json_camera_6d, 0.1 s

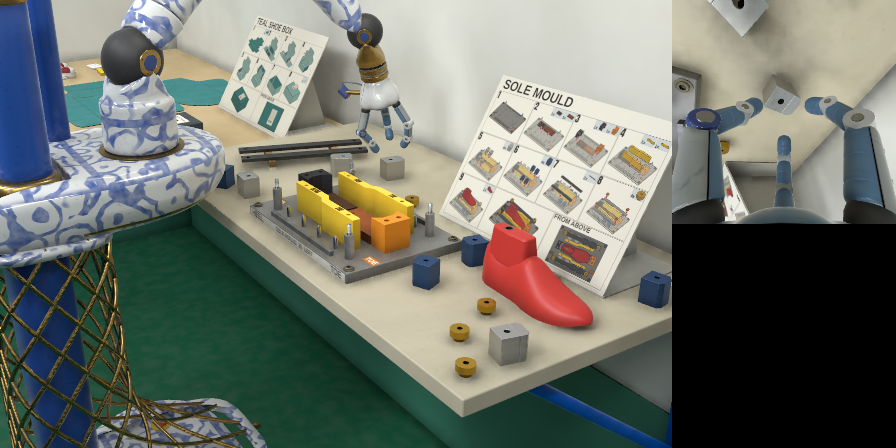R 117 -183 1876, 23 85 48, 87 -40 29, 54, tips 0 -35 146, 30 17 147, -30 18 147. Base. Camera 1487, -1 -92 -40
{"arm": {"position": [0.117, -0.183, 1.876], "rotation": [-0.439, -0.350, 0.827, 0.868, -0.402, 0.291], "gripper": 0.054, "thumb": [0.000, -0.035, 0.146], "index": [0.030, 0.017, 0.147], "middle": [-0.030, 0.018, 0.147]}, "base": [0.000, 0.000, 0.000]}

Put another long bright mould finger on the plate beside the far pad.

{"arm": {"position": [0.118, -0.175, 1.881], "rotation": [-0.439, -0.351, 0.827, 0.868, -0.403, 0.290], "gripper": 0.054, "thumb": [0.000, -0.035, 0.146], "index": [0.031, 0.017, 0.147], "middle": [-0.030, 0.018, 0.147]}, "base": [0.000, 0.000, 0.000]}
